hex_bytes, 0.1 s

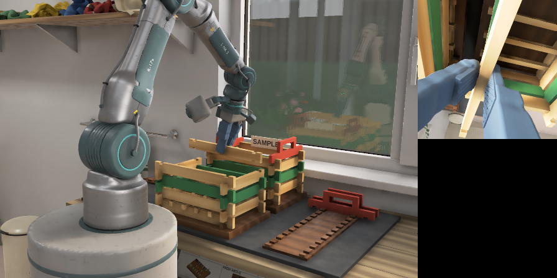R 44 307 1460, -21 96 18, -66 0 -75, 11. Base. Camera 526, 0 18 98, 100 -1 0

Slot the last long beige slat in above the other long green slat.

82880683A8008047E4FFC800800800
